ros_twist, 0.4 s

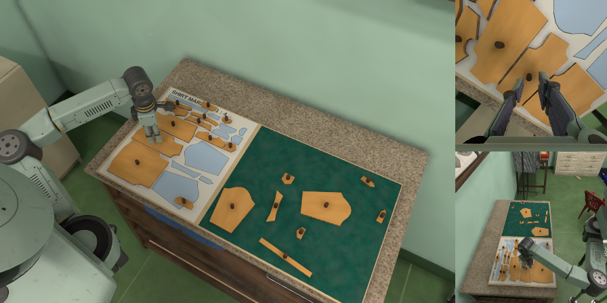R 636 226 59, 0 0 -100, -68 -74 0, 28. Base. Camera 209 -412 1042, 44 33 -84, 59 -81 -2

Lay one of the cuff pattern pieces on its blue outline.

twist: {linear: {x: -0.097, y: -0.172, z: 0.043}, angular: {x: 0.00, y: -0.01, z: 0.06}}
gripper: {position: 0.028}
cmd_vel: {linear: {x: 0.000, y: 0.000}, angular: {z: 0.000}}
